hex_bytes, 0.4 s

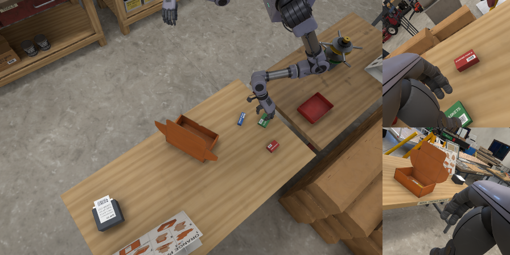R -46 1064 1206, 16 95 -27, -22 -24 -95, 46, tips 15 16 124, 23 77 126, 5 77 125, -14 77 122, -35 78 110. L 477 1272 696, 0 100 0, -76 0 65, 39, tips 15 -20 124, 23 -74 125, 5 -74 125, -13 -73 122, -33 -72 109. Base. Camera 2190, 4 90 43, 100 -5 0

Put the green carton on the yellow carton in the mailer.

80080080080080080085080080080080080080080080080080080080080080080062E7208EE8018086D33F98008AA8018127588038007598017EF74F8017DE74E7F6800800800
